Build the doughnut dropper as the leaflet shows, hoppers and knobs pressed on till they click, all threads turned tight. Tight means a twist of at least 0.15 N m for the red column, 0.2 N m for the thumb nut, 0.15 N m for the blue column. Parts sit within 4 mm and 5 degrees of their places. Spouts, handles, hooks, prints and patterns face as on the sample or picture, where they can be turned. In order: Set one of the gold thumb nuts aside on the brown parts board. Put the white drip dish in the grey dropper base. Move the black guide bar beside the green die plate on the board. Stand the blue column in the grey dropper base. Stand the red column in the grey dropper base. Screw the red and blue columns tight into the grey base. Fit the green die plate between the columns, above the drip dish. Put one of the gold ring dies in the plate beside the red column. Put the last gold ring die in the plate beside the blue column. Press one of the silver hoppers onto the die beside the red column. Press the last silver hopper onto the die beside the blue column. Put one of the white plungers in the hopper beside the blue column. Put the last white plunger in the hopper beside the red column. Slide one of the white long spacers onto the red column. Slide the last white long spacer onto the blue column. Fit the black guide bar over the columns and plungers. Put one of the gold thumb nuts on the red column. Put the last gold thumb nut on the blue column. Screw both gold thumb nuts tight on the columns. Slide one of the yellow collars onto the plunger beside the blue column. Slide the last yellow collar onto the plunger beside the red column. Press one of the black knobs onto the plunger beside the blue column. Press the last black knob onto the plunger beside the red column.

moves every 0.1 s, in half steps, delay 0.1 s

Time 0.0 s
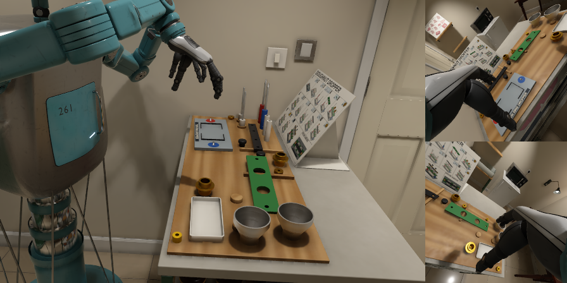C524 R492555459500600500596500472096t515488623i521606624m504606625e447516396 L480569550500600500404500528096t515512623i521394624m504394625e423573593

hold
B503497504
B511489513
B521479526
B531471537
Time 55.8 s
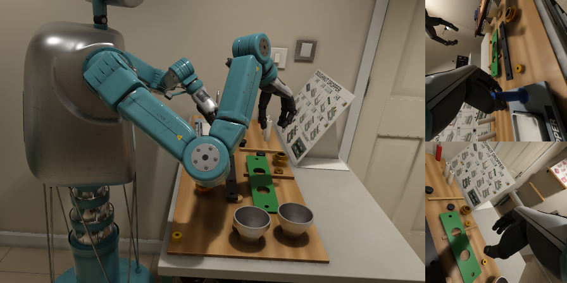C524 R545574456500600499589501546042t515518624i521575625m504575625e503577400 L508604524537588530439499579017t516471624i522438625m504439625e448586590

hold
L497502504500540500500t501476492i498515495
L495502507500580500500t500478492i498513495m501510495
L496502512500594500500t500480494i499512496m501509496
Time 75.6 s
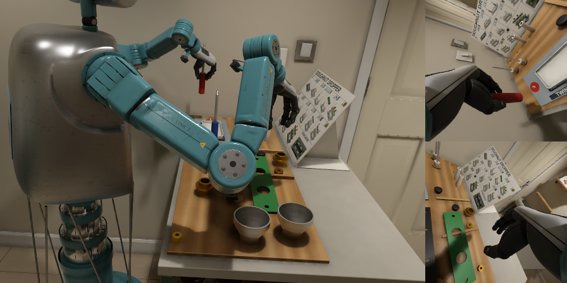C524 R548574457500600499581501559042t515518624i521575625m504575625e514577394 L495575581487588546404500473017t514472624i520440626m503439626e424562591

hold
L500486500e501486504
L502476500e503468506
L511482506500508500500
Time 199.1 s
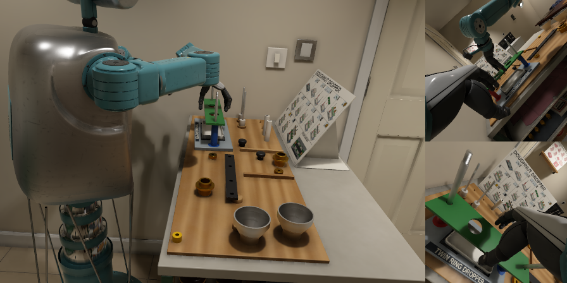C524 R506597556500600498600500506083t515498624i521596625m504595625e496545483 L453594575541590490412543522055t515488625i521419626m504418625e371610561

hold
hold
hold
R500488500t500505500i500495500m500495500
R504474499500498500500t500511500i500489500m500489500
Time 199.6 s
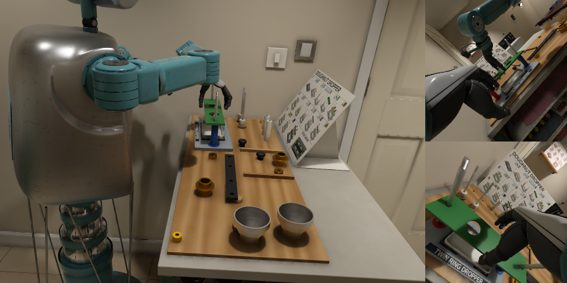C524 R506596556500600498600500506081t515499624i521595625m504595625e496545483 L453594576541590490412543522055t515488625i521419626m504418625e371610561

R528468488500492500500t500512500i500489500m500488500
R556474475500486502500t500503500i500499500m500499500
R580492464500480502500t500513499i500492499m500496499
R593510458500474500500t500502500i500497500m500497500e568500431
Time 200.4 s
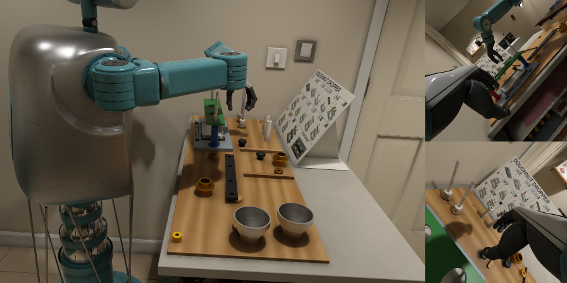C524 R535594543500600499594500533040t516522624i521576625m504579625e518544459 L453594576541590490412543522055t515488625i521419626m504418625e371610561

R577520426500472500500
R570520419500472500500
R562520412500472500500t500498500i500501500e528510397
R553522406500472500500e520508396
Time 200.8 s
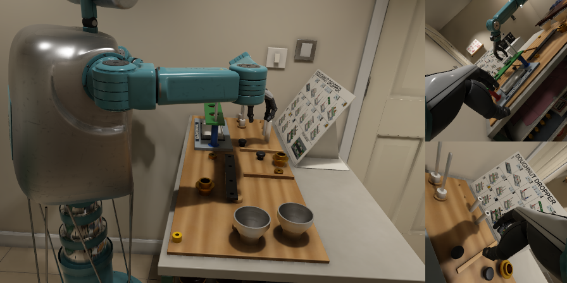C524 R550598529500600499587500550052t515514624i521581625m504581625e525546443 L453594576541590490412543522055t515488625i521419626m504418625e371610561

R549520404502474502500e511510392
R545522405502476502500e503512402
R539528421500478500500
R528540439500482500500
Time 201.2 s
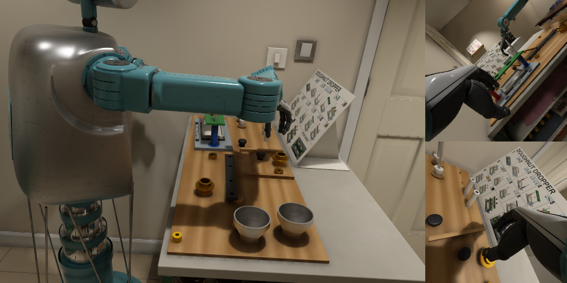C524 R561602508500600500575500566053t515513624i521581625m504581625e527548420 L453594575541590490412543522055t515488625i521419626m504418625e371610561

R516538468
R506532489
R500518498498500500500
hold
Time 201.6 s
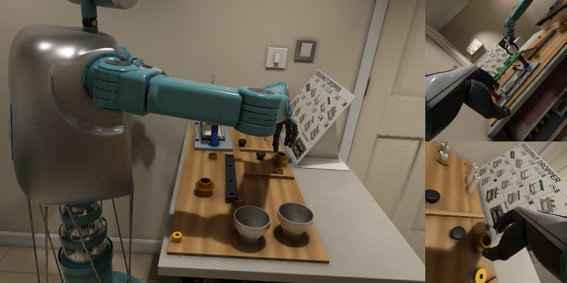C524 R565610500500600500570500572053t515513624i521581625m504581625e527552413 L453594575541590490412543522055t515488625i521419626m504418625e371610561

hold
R500500502
hold
hold
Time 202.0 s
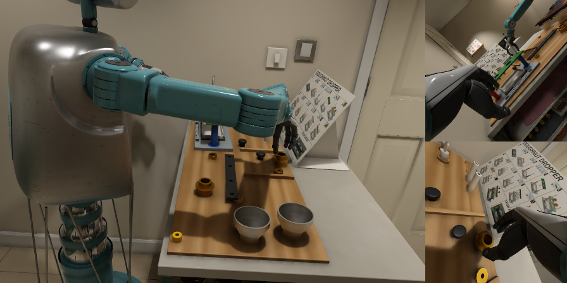C524 R565611500500600499569501572053t515513624i521581625m504581625e527553413 L453594576541590490412543522055t515488625i521419626m504418625e371610561

hold
R500512502502500500500
R499524504
R502530502
R502528500
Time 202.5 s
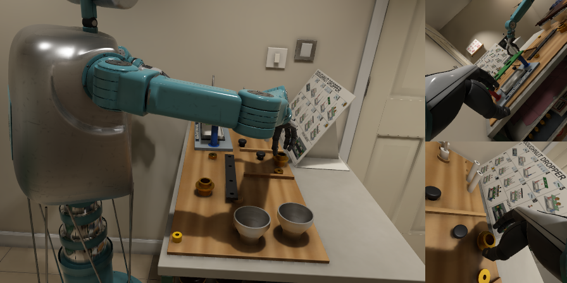C524 R565613500500600500569500572053t515513624i521581625m504581625e526554414 L453594575541591490412543522055t515488625i521419626m504418625e371610561

R500518500
hold
hold
hold
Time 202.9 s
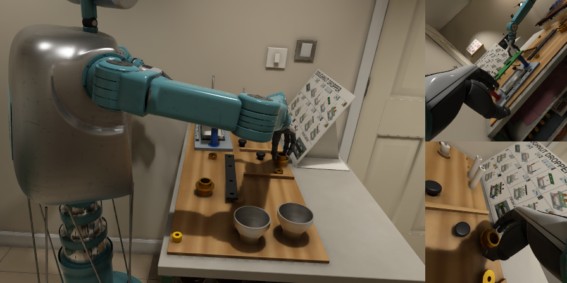C524 R565617501500600500569500572053t515513624i521581625m504581625e526556414 L453594576541590490412543522055t515488625i521419626m504418625e371610561

Rt500505500i500495500m500495500
hold
Rt500505500i500495500m500495500
Rt500504500i500495500m500495500
Rt500504500i500495500m500495500
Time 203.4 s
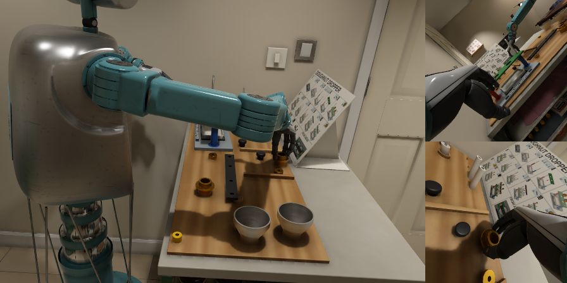C524 R565617501500600500569500572044t515517624i521576625m504576625e526556414 L453594576541591490412543522055t515488625i521419626m504418625e371610561

Rt500504500i500495500m500495500
Rt500504500i500495500m500498500
Rt500504500i500495500m500501500
Rt499500500i500499500m500499500
Rt500507499i500495499m500497499
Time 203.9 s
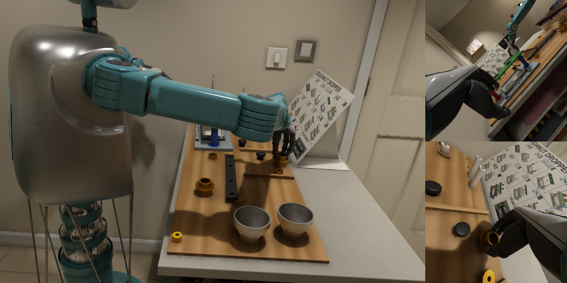C524 R565617500500600500569500572036t515520625i521571626m504572625e526556414 L453594575541590490412543522055t515488625i521419626m504418625e371610561

Rt501515497i500491498m500494499
Rt502521495i500488497m500493498
R500494500i499488497
R500482500
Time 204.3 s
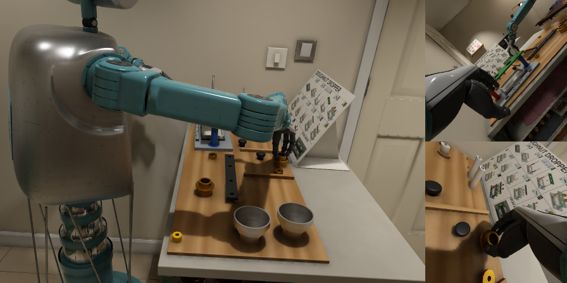C524 R565617500500600500570500572035t515521625i521570626m504571625e526556414 L453594575541590490412543522055t515488625i521419626m504418625e371610561

R496464516500498500500
R485450538500494500500e504474527
R473448565500490500500e506472547
R466456584500486500500e503480565
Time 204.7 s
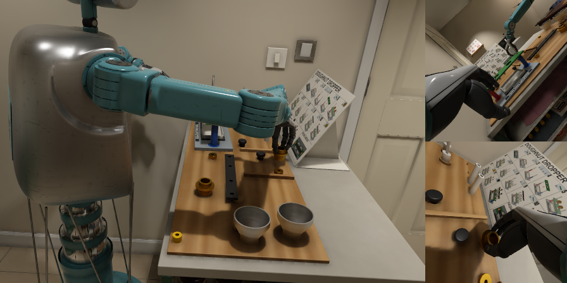C524 R563611504500600500568500573035t515521625i521570626m504571625e527553416 L454594575541591490412543522055t515488625i521419626m504418625e371610561

R461464594500484500500e500486577
R459466595502482500500e495486580
R455468593500482500500
R451466590500484500500
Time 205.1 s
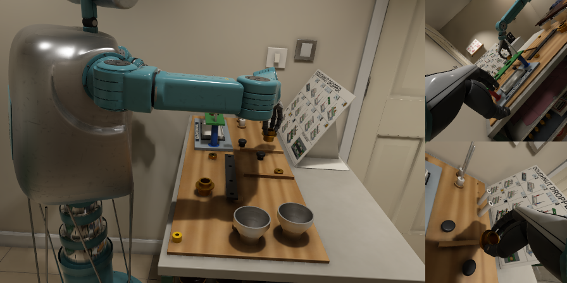C524 R554602525499600500558500582035t515521625i521570626m504571625e526548436 L453594576541591490412542522055t515488625i521419626m504418625e371610561

R444466587500484500500
R438464582502482498500
R431464575502482498500e477482562
R426464571502484500500e476478561
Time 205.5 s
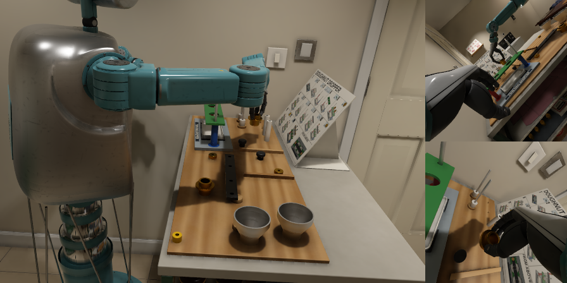C524 R541595544500600500547500588035t515521625i521570626m504571625e522546451 L453594576541591490412542522055t515488625i521419626m504418625e371610560

R420466566500484500500e472480557
R415468559500484500500e473482553
R414466555500484500500e469482550
R412468553500482500500e467484550
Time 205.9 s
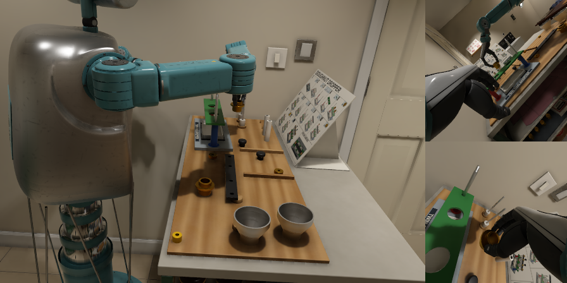C524 R526588556500600500537500593035t515521625i521570626m504571625e517543460 L453594576541591490412542522055t515488625i521419626m504418625e371610561

R417474549502484500500e467488548
R426492542500486500500e468496542
R449506531500490500500e473502533
R476520515
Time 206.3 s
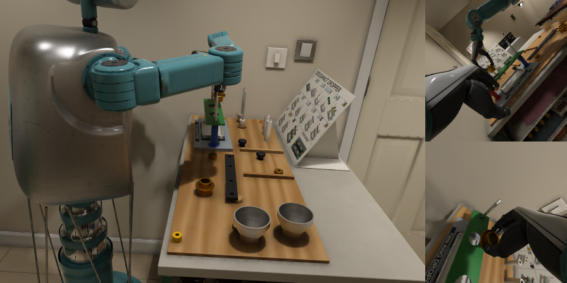C524 R509584566500600500526500597035t515521625i521570626m504571625e510540470 L453594576541591490412543522055t515488625i521419626m504418625e371610561

R495522503
hold
hold
hold
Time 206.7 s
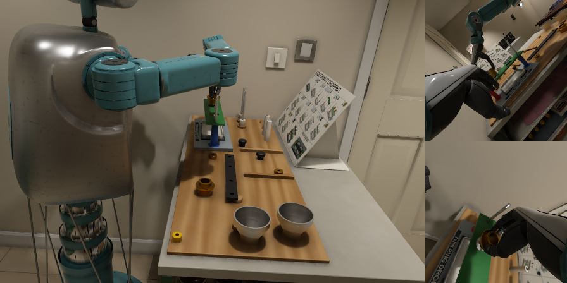C524 R505588568500600500524500597035t515521625i521570626m504571625e508542472 L454594576541591490412542522055t515488625i521419626m504418625e370610560

R500498498
hold
hold
hold
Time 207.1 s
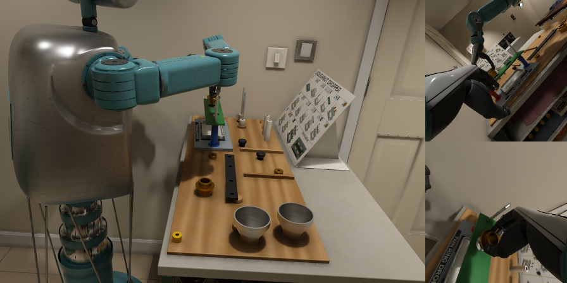C524 R505587568500600500524500597035t515521625i521570626m504571625e508542472 L453594576541590490412543522055t515488625i521419626m504418625e371610560

R498502500
R498506502
R498508502
R498510502
R498510500
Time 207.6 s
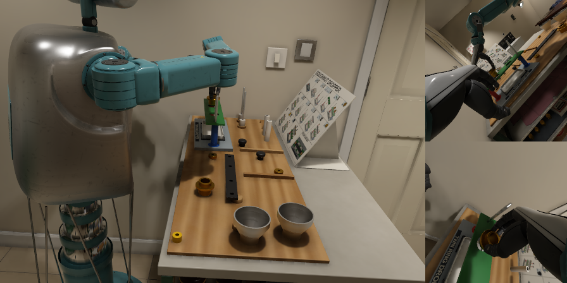C524 R505589569500600500524500597035t515521625i521570626m504571625e508543473 L453594576541591490412543522055t515488625i521419626m504418625e371610560

R500510500
R500508500
R500508500
R500508500
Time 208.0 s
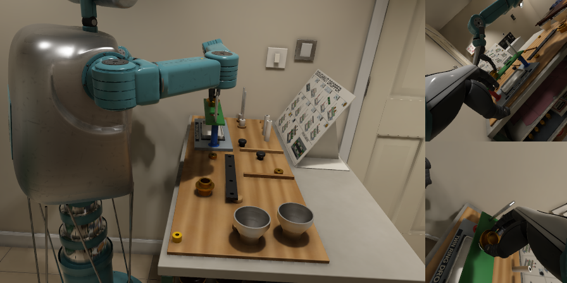C524 R505591569500600500524500597035t515521625i521570626m504571625e508544473 L453594576541591490412543522055t515488625i521419626m504418625e371610560

R500508500
R500508500
R500508500
R500510500
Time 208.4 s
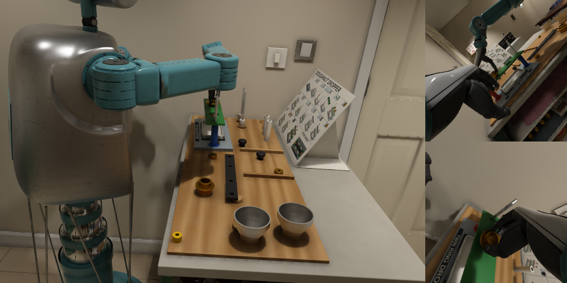C524 R505593569500600500524500597035t515521625i521570626m504571625e508545473 L453594576541591490412543522055t515488625i521419626m504418625e370610560

R500510498
R500508498
R500506500
hold
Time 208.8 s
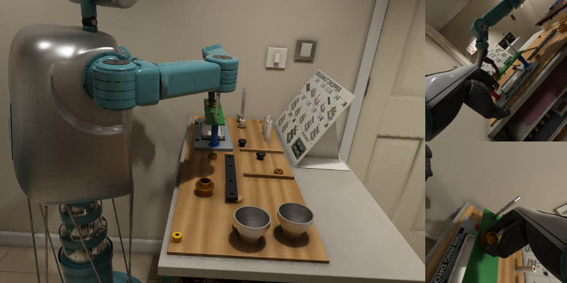C524 R505595568500600500524500597035t515521625i521570626m504571625e508547472 L453594576541591490412543522055t515488625i521419626m504418625e370610560

R498502500
hold
hold
hold
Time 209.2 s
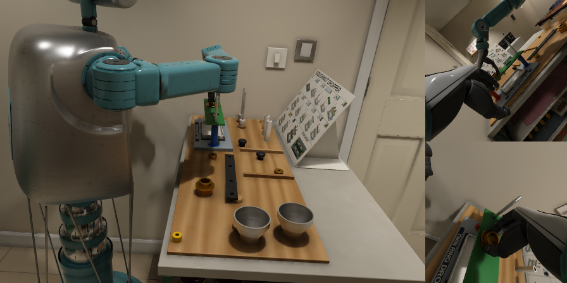C524 R505596569500600500524500597035t515521625i521570626m504571625e508547472 L453594575541590490412543522055t515488625i521419626m504418625e370610560

Rt502518496i500489497m501495498
R502500500t501508498i500497499m500500499
Rt501498500i500505500m500505500
Rt500494500i500508500m500507500
Rt500492500i500508500m500507500
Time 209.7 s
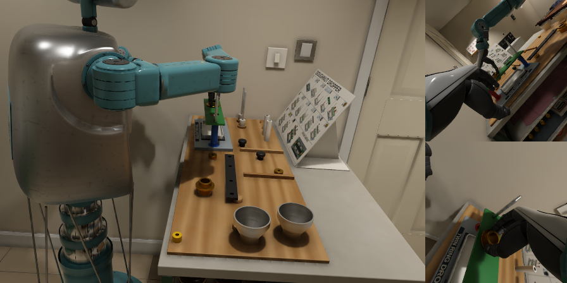C524 R505596569500600500524500597040t515520624i521574626m504575625e508547472 L453594575541591490412543522055t515488625i521419626m504418625e370610560

Rm500504500
Rt500497500i500502500m500501500
hold
Rt500501500
Rt500501500
R500498500t500498500i500502500m500502500
R500486500
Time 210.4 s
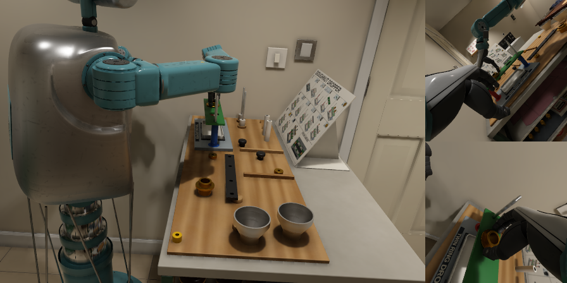C524 R505596569500600500524500597050t515515624i521579626m504579625e508547472 L453594576541590490412543522055t515488625i521419626m504418625e370610560

R498472498m500502500
R495450489
R492436473500498500500e519462476
R485450444500488500500e537464451
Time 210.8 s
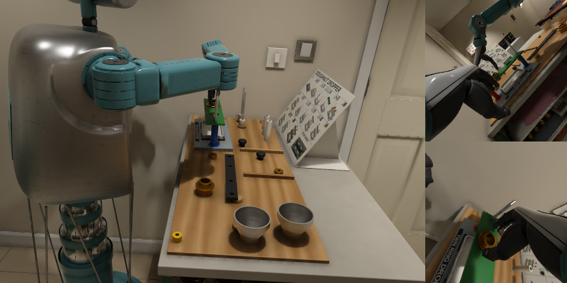C524 R504588567500600500524500597054t515512624i522581626m504581625e510541470 L453594576541590490412543522055t515488625i521419626m504418625e371610560

R477478416500476500500
R473502401500472500500
R472516397498472502500
R472522397498472502500
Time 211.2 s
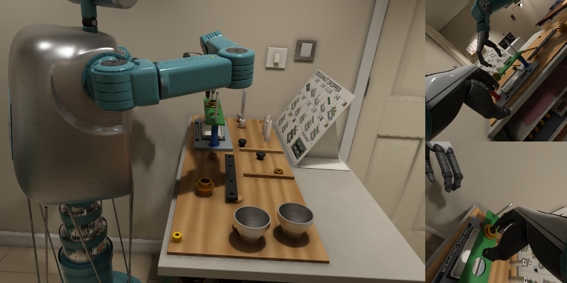C524 R500583552500600501511499599054t515512624i522581626m504581625e518540457 L453594575541590490412543522055t515488625i521419626m504418625e371610560

R472522397498472502500
R474522396498474500500
R478524396498474500500
R482524395498472502500e513514407
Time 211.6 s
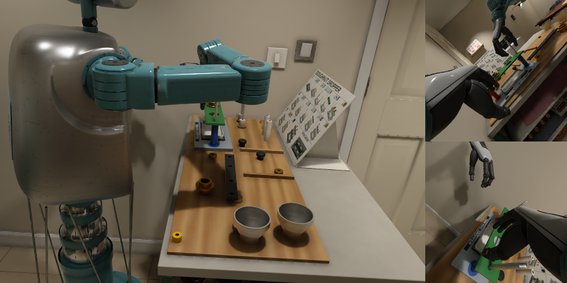C524 R495587530501600501491499600054t515512624i522581626m504581625e526544439 L453594575541590489412543522055t515488625i521419626m504418625e371610560

R488522393498472502500e508512400
R494524394500472502500e500514395
R498524395498472502500
R502522393498474502500
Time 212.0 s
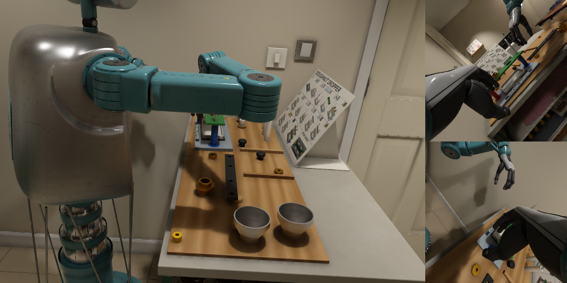C524 R492593505500600501469499595054t515512624i522581626m504581625e527547412 L453594576541590489412543522055t515488625i521419626m504418625e371610561

R508522394498474502500
R513524393498472500500
R519524394498472500500
R520522396498474502500
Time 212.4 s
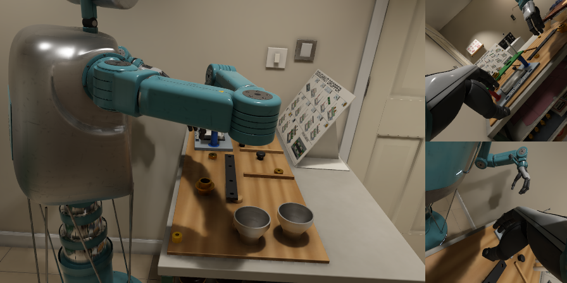C524 R494597482501600500451500587054t515512624i522581626m504581625e519550389 L453594576541590489412543522055t515488625i521419626m504418625e371610561

R522522396500474502500
R522522396500474500500
R522524398498474500500
R520532416498478500500
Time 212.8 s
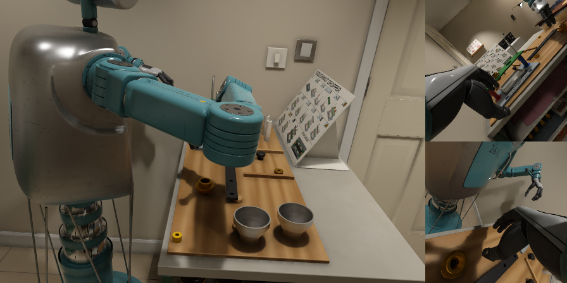C524 R498601462500600501437499578054t515512624i522581626m504581625e510550374 L453594575541590489412543522055t515488625i521419626m504418625e371610561

R514540439498484500500
R509540467
R504532488
R500520498
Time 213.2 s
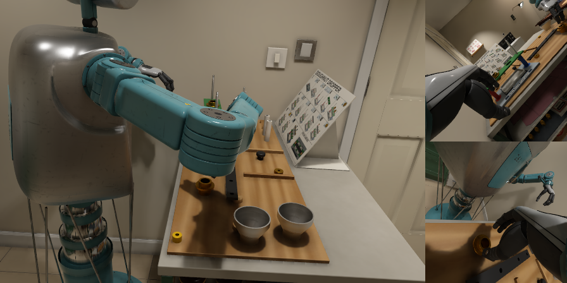C524 R501609449500600501428500570054t515512624i522581626m504581625e503550367 L453594575541590490412543522055t515488625i521419626m504418625e371610561

hold
hold
hold
hold
R504510501500498502500
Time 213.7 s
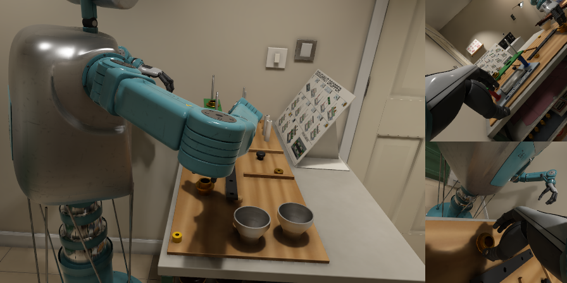C524 R501611449500600500429500570054t515512624i522581626m504581625e503550367 L453594575541590490412543522055t515488625i521419626m504418625e371610561

R504522499
R502528498
R502526500
R500518500
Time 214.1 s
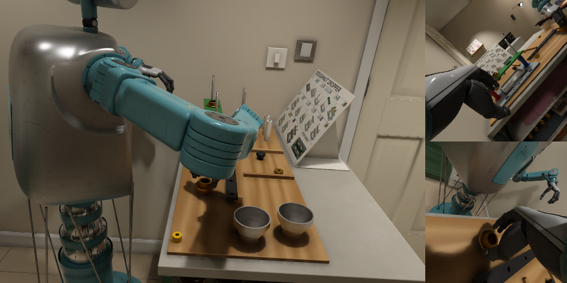C524 R502615449499600500428500569054t515512624i522581626m504581625e504552368 L453594575541591490412543522055t515488625i521419626m504418625e371610561

hold
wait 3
Rt500503500i500497500m500497500
Rt500505500i500495500m500495500
Rt500505500
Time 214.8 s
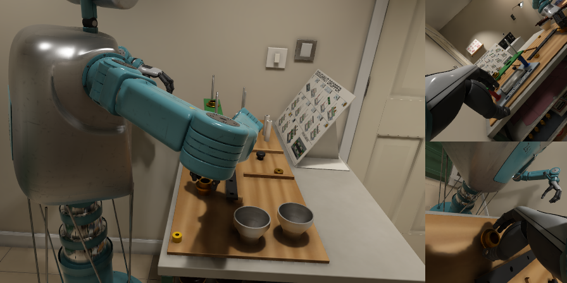C524 R502617449500600500428500569053t515513624i522581626m504581625e504552368 L453594576541591490412543522055t515488625i521419626m504418625e371610561

Rt500505500i500495500m500495500
Rt500504500i500495500m500495500
Rt500504500i500494500m500495500
Rt500504500i500494500m500498500
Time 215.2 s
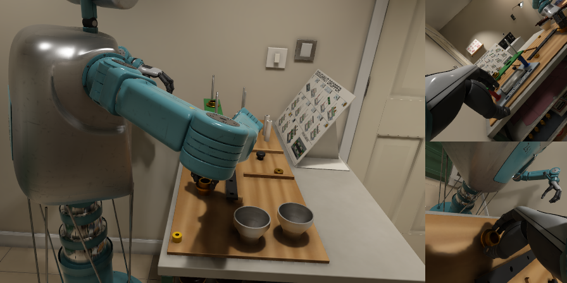C524 R502617449500600500428500569041t515518624i521575626m504574625e504552368 L453594576541591490412543522055t515488625i521419626m504418625e371610561

Rt500504500i500494500m500501500
Rt500504500i500497500
Rt501506499i499495499m500497500
Rt501514497i499491498m500494499
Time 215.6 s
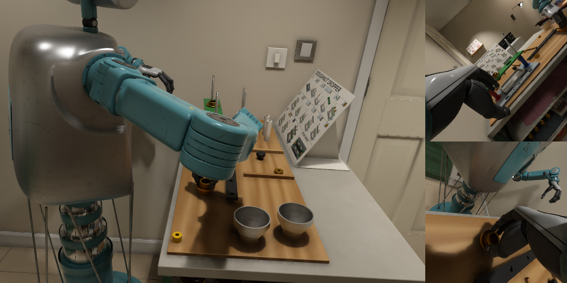C524 R502617449500600500428500569037t515520625i522570626m504574625e504552368 L453594575541591490412543522055t515488625i521419626m504418625e371610561

Rt502521495i499487496m500492498
R500498500t502520495
R500488500
R497472506
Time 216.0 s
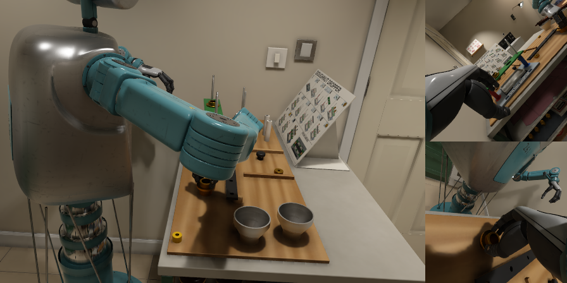C524 R502617448499600500428500569035t515521625i521570626m504571625e504552368 L453594575541591490412543522055t515488625i521419626m504418625e371610561

R487454522
R474442545e525488524
R461440565
R453446578
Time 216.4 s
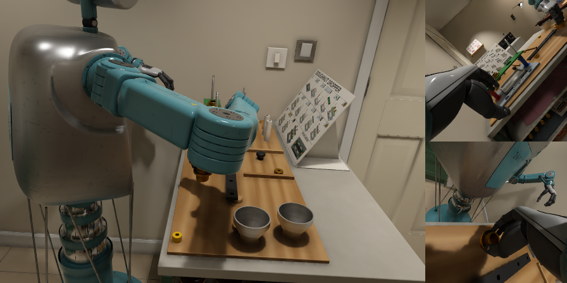C524 R497605457500600500428500569035t515521624i521570626m504572625e509550373 L453594575541591490412543522055t515488625i521419626m504418625e371610561

R448452584
R448452586
R450450586
R456448587e545478603
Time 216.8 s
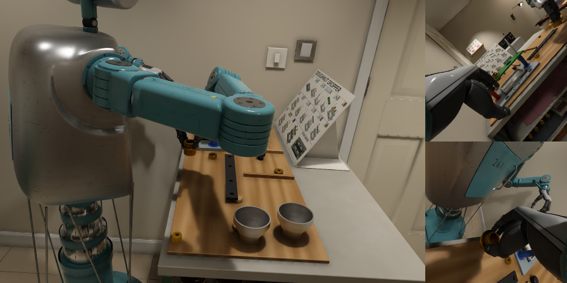C524 R487596473500600499428500569035t515521624i521570626m504572625e518550386 L453594575541591490412542522054t515488625i521419626m504418625e371610561

R466448590e536472608
R475446592e528470605
R489446593e519470599
R503444593
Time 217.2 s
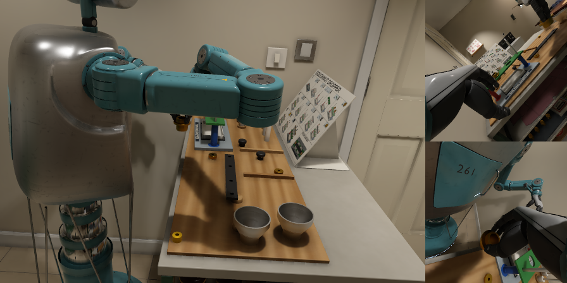C524 R480583495500600499428500569035t515521624i521570626m504572625e527543415 L453594576541591490412542522054t515488625i521419626m504418625e371610561

R516444591
R528446589
R541448586
R549448583
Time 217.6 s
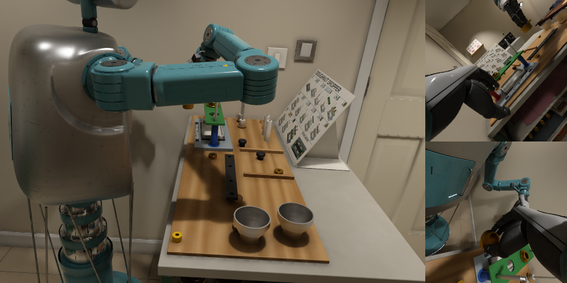C524 R485573512499600499428500569035t515521624i521570626m504572625e527539429 L453594575541591490412542522055t515488625i521419626m504418625e371610561

R556452580e483476568
R560458581e476474569
R562476579e474488573
R558498575e472500573
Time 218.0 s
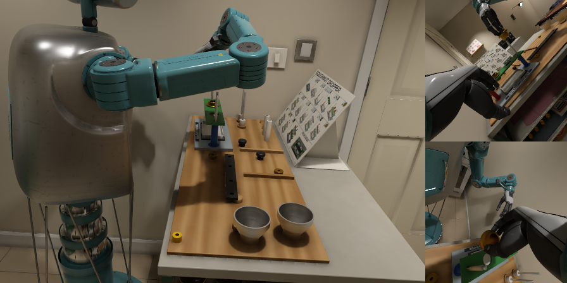C524 R498563532499600499428500569035t515521624i521570626m504572625e521534449 L453594575541591490412543522055t515488625i521419626m504418625e371610560

R546526559e478514558
R533542541e485518536
R521558523e494526517
R512564514
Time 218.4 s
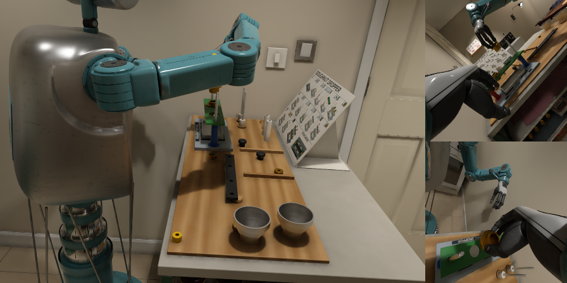C524 R505570541499600499428500569035t515521624i521570626m504572625e518536458 L453594576541591490412543522055t515488625i521419626m504418625e371610561

R507568507
R504564503
R502552500
R498536500
